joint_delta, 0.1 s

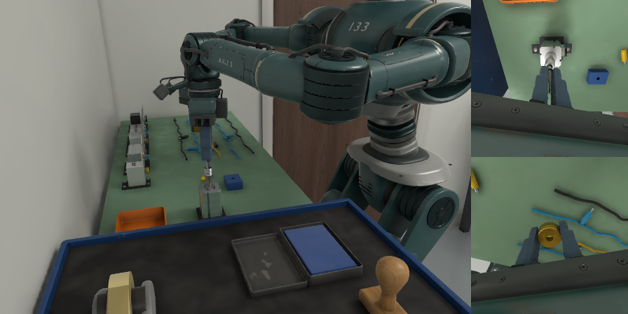R joints 94 58 -100 111 -91 83 -158, 426 -257 98, 0 -2 -100, 52 -85 1, 31. L joints 87 25 -82 94 86 -99 51, 470 81 148, 2 5 -100, -30 -95 -5, 6. Torso joints 409. Base. Camera 602 791 424, -24 -90 -37, -96 27 -3

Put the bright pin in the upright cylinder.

R500500500500500500500469 L496502498500496504498494 B500500500
